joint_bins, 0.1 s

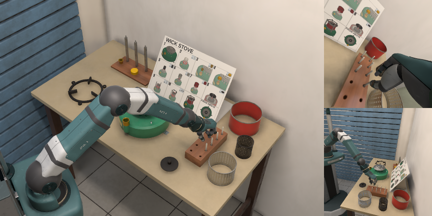R joints 0 47 87 5 0, 739 20 128, 6 0 -100, 100 1 6, 8, tips 16 31 124, 16 63 125, 6 44 74. Torso joints 667. Base. Camera -6 -870 1427, 36 61 -70, 86 -51 0

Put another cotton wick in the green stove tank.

128 128 128 128 128 21 128 128 128 128 128 128 128 128 128 128 128 128 128
